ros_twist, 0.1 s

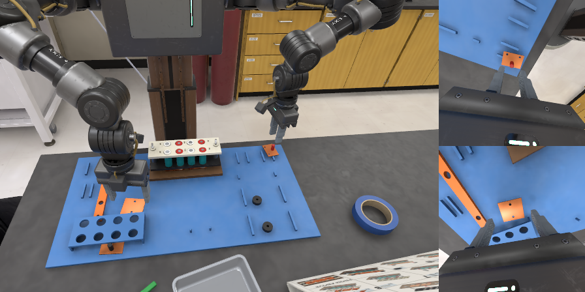R 545 -124 59, 0 0 -100, 20 98 0, 78. L 376 320 83, 0 0 -100, -99 -14 0, 31. Base. Camera 1005 12 662, -71 14 -69, 15 99 5

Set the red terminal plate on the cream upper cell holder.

right_twist: {linear: {x: 0.000, y: -0.001, z: -0.060}, angular: {x: 0.00, y: 0.00, z: 0.00}}
right_gripper: {position: 0.078}
left_twist: {linear: {x: 0.000, y: 0.000, z: 0.000}, angular: {x: 0.00, y: 0.00, z: 0.00}}
left_gripper: {position: 0.031}
cmd_vel: {linear: {x: 0.000, y: 0.000}, angular: {z: 0.00}}
